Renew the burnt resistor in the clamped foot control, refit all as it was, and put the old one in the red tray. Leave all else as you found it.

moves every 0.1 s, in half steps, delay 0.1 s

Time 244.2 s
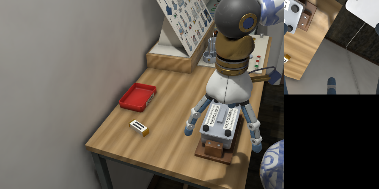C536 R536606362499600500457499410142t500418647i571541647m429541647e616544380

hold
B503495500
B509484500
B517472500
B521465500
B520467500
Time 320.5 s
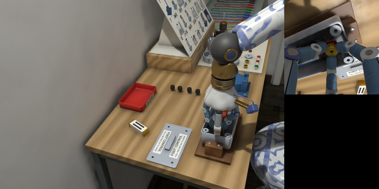C536 R542638395499600500407499462018t500483646i515508646m485508646e617543399

R500500500500398500500
R500500500500398500500
R500500500500396500500
R498500502500398500500
R500500500502398500500
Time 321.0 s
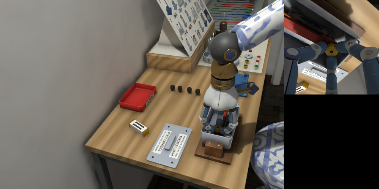C536 R542638395499600500480499402018t500483646i515508646m485508646e617543399

R500500500502398500500
R500500500500398498500
R500500500500398498500
R500500500500396500500
R500500500500398500500
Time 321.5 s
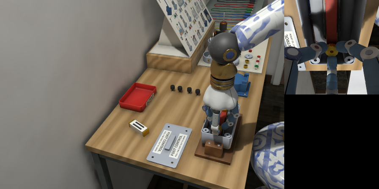C536 R542638395499600500570501429017t500484646i515508646m486509646e617543400

R500500500500402500500
R500500500500410500500
R500500500500426500500
R500498500500458500500
R500494500
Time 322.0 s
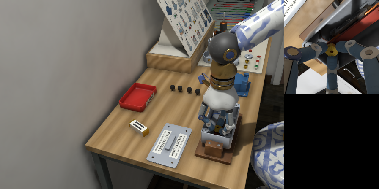C536 R542638395499600500600501493017t500484646i515508646m486509646e617543400

R500488500
R500484500
R500478500500500500500
R500474500
R502476500
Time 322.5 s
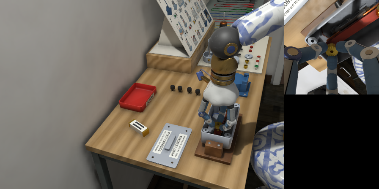C536 R542633395499600500600501494017t500484646i515508646m486509646e619543400

R500482500m508494495
R500490502
hold
R500500500
hold
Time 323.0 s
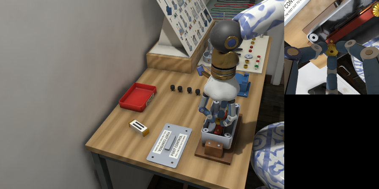C536 R542631395499600500600501494017t500484646i515508646m486509646e620543400

R498500502500504500500
R493500511500524500500
R487500522500546500500
R482502533500566500500
R479504540500580502500
